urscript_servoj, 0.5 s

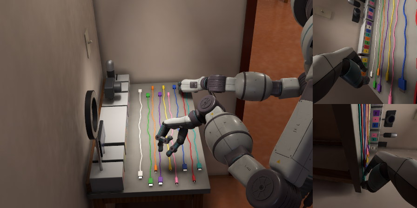R joints -4 14 -3 108 -42 -45 -4, 559 -413 14, 29 -81 -52, 96 27 12, 9, tips 18 37 153, 23 79 155, 8 55 93. L joints 35 47 -63 124 -9 -82 31, 554 203 103, 32 55 -77, -90 44 -7, 8, tips 21 -38 153, 23 -78 155, 9 -54 93. Torso joints 563. Base. Camera 327 1274 1084, 19 -80 -57, -98 -21 -4
servoj([-0.0718, 0.2421, -0.0552, 1.8837, -0.7417, -0.7822, -0.0615]) # right
rq_move(236) # right
set_thumb([0.018, 0.037, 0.153]) # right
set_index([0.023, 0.079, 0.155]) # right
set_middle([0.008, 0.055, 0.093]) # right
servoj([0.6196, 0.8220, -1.1054, 2.1647, -0.1646, -1.4263, 0.5436]) # left
rq_move(238) # left
set_thumb([0.021, -0.038, 0.153]) # left
set_index([0.023, -0.078, 0.155]) # left
set_middle([0.009, -0.054, 0.093]) # left
set_torso([0.563])
set_base([0.000, 0.000, 0.0000])

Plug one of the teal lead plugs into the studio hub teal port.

servoj([-0.0698, 0.2418, -0.0528, 1.8766, -0.7401, -0.7759, -0.0550]) # right
rq_move(255) # right
set_thumb([0.021, 0.045, 0.153]) # right
set_index([0.024, 0.070, 0.155]) # right
set_middle([0.008, 0.055, 0.094]) # right
servoj([0.6218, 0.8206, -1.1048, 2.1645, -0.1639, -1.4277, 0.5419]) # left
set_thumb([0.021, -0.039, 0.153]) # left
set_index([0.023, -0.077, 0.154]) # left
set_base([0.000, 0.000, 0.0001])
